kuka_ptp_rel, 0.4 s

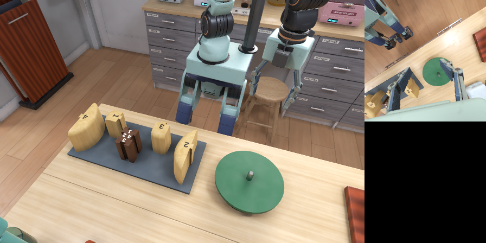R joints -41 9 -3 102 1 68 51, 367 267 270, 0 0 -100, 23 97 0, 90. Torso joints 385. Base. Camera 933 223 715, -62 -26 -74, -38 92 0

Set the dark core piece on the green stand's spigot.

PTP_REL {A1 7.42, A2 0.16, A3 -5.96, A4 4.06, A5 1.12, A6 -3.94, A7 2.07}
